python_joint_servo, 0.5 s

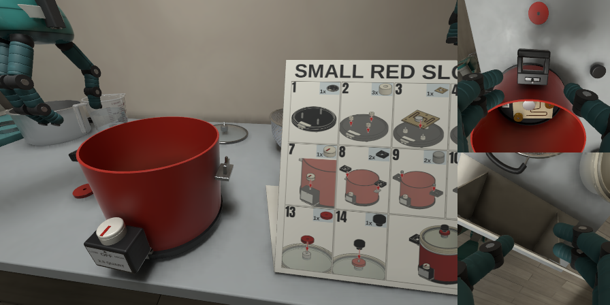R joints 87 87 -58 99 103 -101 107, 441 -374 302, 0 0 -100, 31 -95 0, 40, tips 0 -29 146, 12 28 147, -12 28 147. L joints 120 58 -115 91 -61 64 25, 513 195 199, 1 -4 -100, 95 -33 2, 62, tips 0 40 146, 12 -39 147, -12 -39 147. Torso joints 473. Base. Head -8 29. Camera 198 -13 272, 87 -12 -48, -14 -99 0
right.servo_j([1.520, 1.526, -1.012, 1.736, 1.806, -1.761, 1.865])
right.gripper.move(0.040)
right.move_thumb(0.000, -0.029, 0.146)
right.move_index(0.012, 0.028, 0.147)
right.move_middle(-0.012, 0.028, 0.147)
left.servo_j([2.100, 1.020, -2.009, 1.595, -1.068, 1.121, 0.437])
left.gripper.move(0.062)
left.move_thumb(0.000, 0.040, 0.146)
left.move_index(0.012, -0.039, 0.147)
left.move_middle(-0.012, -0.039, 0.147)
torso.move(0.473)
base.move(0.000, 0.000, 0.000)
head.move(-0.138, 0.505)

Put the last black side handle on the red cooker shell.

right.servo_j([1.521, 1.525, -1.012, 1.737, 1.805, -1.763, 1.868])
right.move_thumb(0.000, -0.029, 0.145)
left.servo_j([2.111, 1.026, -2.003, 1.592, -1.060, 1.139, 0.433])
left.gripper.move(0.064)
left.move_thumb(0.000, 0.041, 0.146)
left.move_index(0.012, -0.040, 0.147)
left.move_middle(-0.012, -0.040, 0.147)
base.move(0.000, 0.001, -0.002)
